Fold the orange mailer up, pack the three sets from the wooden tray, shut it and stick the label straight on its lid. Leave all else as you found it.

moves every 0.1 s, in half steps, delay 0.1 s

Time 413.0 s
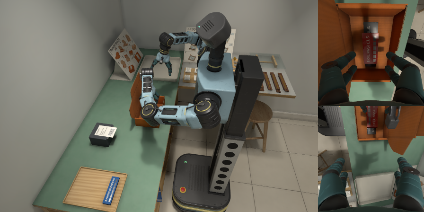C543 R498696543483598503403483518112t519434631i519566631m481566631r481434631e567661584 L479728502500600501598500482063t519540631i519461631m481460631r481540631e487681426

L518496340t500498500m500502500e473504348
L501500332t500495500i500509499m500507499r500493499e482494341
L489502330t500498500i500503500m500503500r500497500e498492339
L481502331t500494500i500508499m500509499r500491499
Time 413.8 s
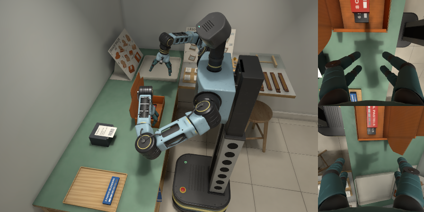C543 R497696543483598503403483518112t519434631i519566631m481566631r481434631e567661584 L478725454500600501598501482048t519533631i519469631m481469631r481531631e486681377

L475502330
L475502330
L475502330
L473500330
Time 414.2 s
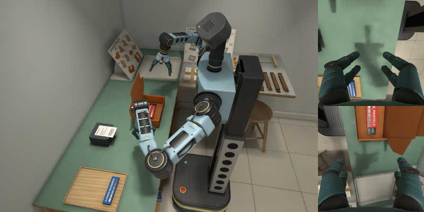C543 R497696543483598503403483518112t519434631i519566631m481566631r481434631e567661584 L473726427500600501598500482050t519534631i519467631m481467631r481533631e498676354

L473500330
L471500332
L465500335
L448504344
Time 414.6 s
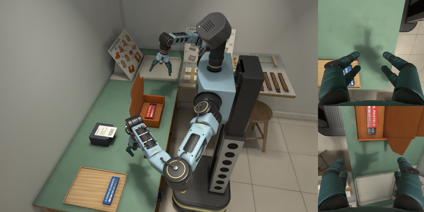C543 R497696543483598503403483518112t519434631i519566631m481566631r481434631e567661584 L468726401500600501598500482051t519534631i519467631m481467631r481533631e514666339

L427508355498498502500
L397516383
L373524411
L355530441
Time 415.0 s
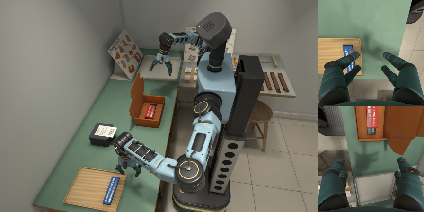C543 R498695543483598503403482518112t519434631i519566631m481566631r481434631e567661584 L458727377500600501599500483051t519534631i519467631m481467631r481533631e521661336

L354530464
L393522482e421536555
L441512494
hold
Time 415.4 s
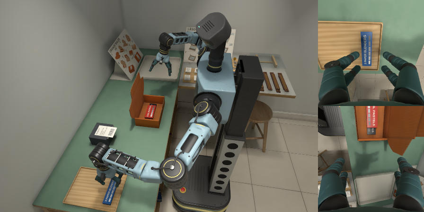C543 R497696543483598503403483518112t519434631i519566631m481566631r481434631e567661584 L435732369501600501599500483051t519534631i519467631m481467631r481533631e508669344

hold
hold
hold
hold
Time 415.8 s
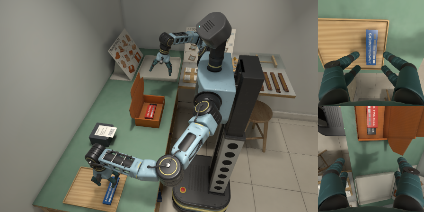C543 R498695543483598503403482518112t519434631i519566631m481566631r481434631e567661584 L433732369500600500599500483051t519534631i519467631m481467631r481533631e506670346

hold
L500498502
L500498502
hold
hold
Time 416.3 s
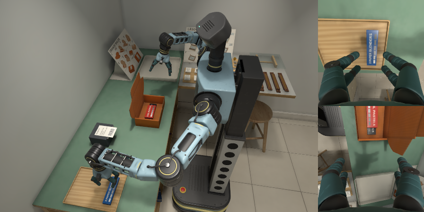C543 R497695543483598503403483518112t519434631i519566631m481566631r481434631e567661584 L432732369500600500599500483051t519534631i519467631m481467631r481533631e505670346

hold
L502498502
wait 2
L504522499
L506546499500502500500
L506566499
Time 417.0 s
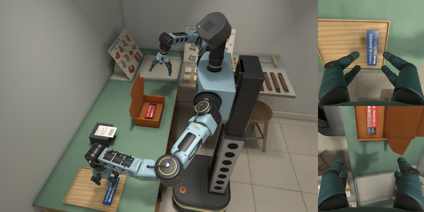C543 R497695543483598503403483518112t519434631i519566631m481566631r481434631e567661584 L432733370500600500599500483051t519534631i519467631m481467631r481533631e505670346

L506574501498502498500
L506576499
L506574501
L504560499
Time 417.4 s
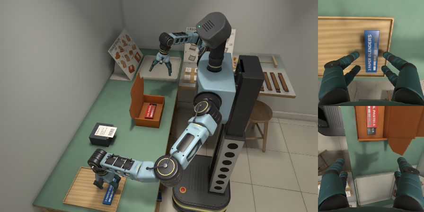C543 R497695543483598503403483518112t519434631i519566631m481566631r481434631e567661584 L433744370501600500598499482051t519534631i519467631m481467631r481533631e504674348

L502544500
L502528500
L502518500
hold
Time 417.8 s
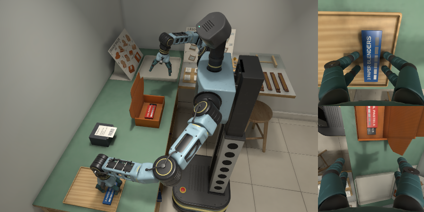C543 R497695543483598503403483518112t519434631i519566631m481566631r481434631e567661584 L433752369501600499598499482051t519534631i519467631m481467631r481533631e504677349

hold
hold
Lt500495500i500505500m500505500r500495500
hold
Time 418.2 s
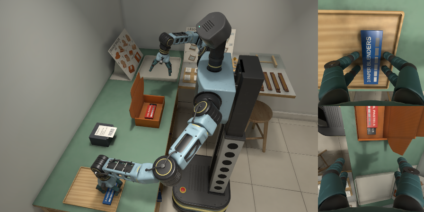C543 R497696543483598503403483518112t519434631i519566631m481566631r481434631e567661584 L433754369501600499598499482050t519534631i519467631m481467631r481533631e504677350

Lt500495500i500505500m500505500r500495500
Lt500495500i500505500m500505500r500495500
Lt500495500i500505500m500505500r500495500
Lt500495500i500505500m500505500r500495500
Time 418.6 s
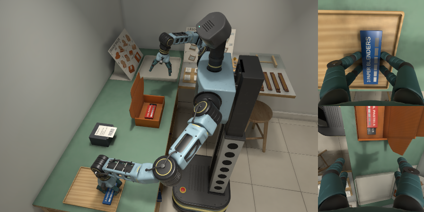C543 R497695543483598503403483518112t519434631i519566631m481566631r481434631e567661584 L433754369500600499598499482038t519527631i519473631m481473631r481527631e504677350

Lt500498499i500503499m500503499r500497499
Lt500495499i500509498m500509498r500491498
Lt500491498i500515496m500515496r500486496
Lt500491498i500515496m500515496r500485496
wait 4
L504498499
hold
hold
hold
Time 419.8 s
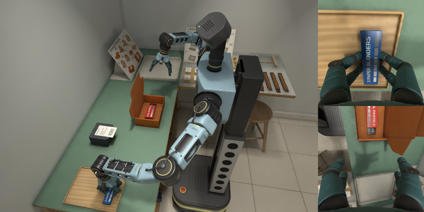C543 R497696543483598503403483518112t519434631i519566631m481566631r481434631e567661584 L433754369500600499598499482034t519525631i519474631m481475631r481525631e504677349

L502488500
L502476500
L502452500
L502430500
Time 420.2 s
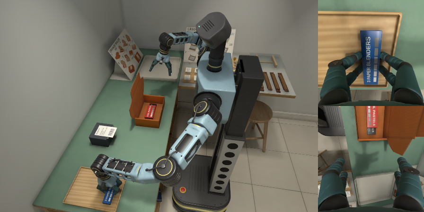C543 R497696543483598503403483518112t519434631i519566631m481566631r481434631e567661584 L433752369500600499598499482034t519525631i519474631m481475631r481525631e504677349

L502412500
L502406502
L502402500
L510408503
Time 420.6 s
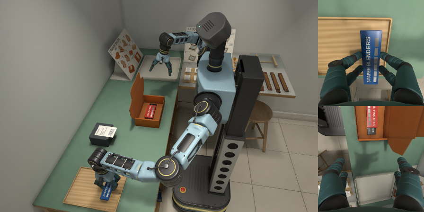C543 R497695543483598503403483518112t519434631i519566631m481566631r481434631e567661584 L433738369500600499598500482034t519525631i519474631m481475631r481525631e505673347

L550430509
L596456523
L629478543
L638488566
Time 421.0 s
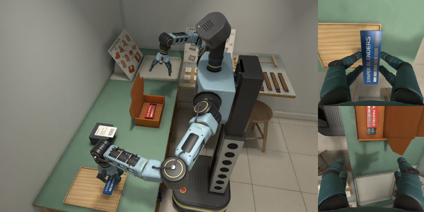C543 R497696543483598503403483518112t519434631i519566631m481566631r481434631e567661584 L441728371500600499598500482034t519525631i519474631m481475631r481525631e510668342

L620494597
L598498622
L572500642e466522519
L553500652e442538534
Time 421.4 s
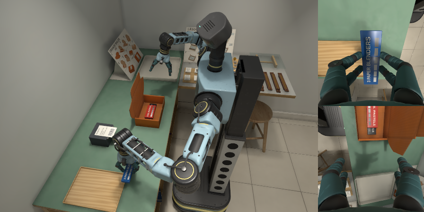C543 R498695543483598503403483518112t519434631i519566631m481566631r481434631e567661584 L459727386499600499598500482034t519525631i519474631m481475631r481525631e518663337

L542498658e422544551
L534498659e413554569
L532498659
L530500661
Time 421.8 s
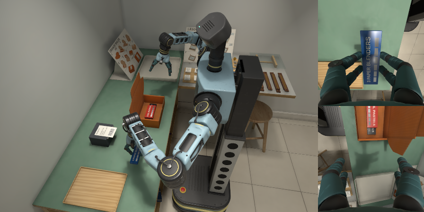C543 R497695543483598503403483518112t519434631i519566631m481566631r481434631e567661584 L466727411500600499598499482034t519525631i519474631m481475631r481525631e508670344

L530500661
L530500659
L530498659
L530498659e438528636
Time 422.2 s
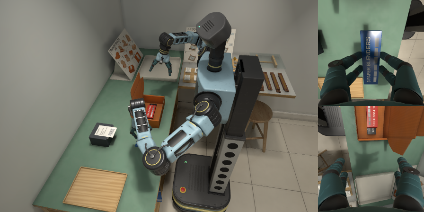C543 R497696543483598503403483518112t519434631i519566631m481566631r481434631e567661584 L471727436501600499598499482034t519525631i519474631m481475631r481525631e494679361

L532498659e447520643
L532498657
L530498657
L530498657
